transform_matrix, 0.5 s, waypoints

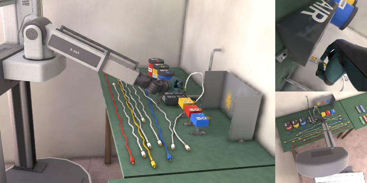R 799 198 879, 96 15 -24, -15 99 0, 0, tips 16 36 105, 19 57 104, 7 33 70, -8 29 64, -17 31 57. Base. Camera 701 -1433 1518, -10 92 -38, 99 13 5
matrix: -0.241 -0.152 0.959 0.799 -0.036 0.988 0.147 0.198 -0.970 0.001 -0.244 0.879; gripper: 0.000; thumb: 0.016 0.036 0.105; index: 0.019 0.057 0.104; middle: 0.007 0.033 0.070; ring: -0.008 0.029 0.064; little: -0.017 0.031 0.057
base: 0.000 0.000 0.000

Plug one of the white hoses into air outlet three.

matrix: -0.242 -0.152 0.958 0.795 -0.035 0.988 0.147 0.196 -0.970 0.002 -0.245 0.872; thumb: 0.017 0.045 0.100; index: 0.021 0.048 0.098; middle: 0.007 0.033 0.069; ring: -0.008 0.029 0.062; little: -0.017 0.031 0.058
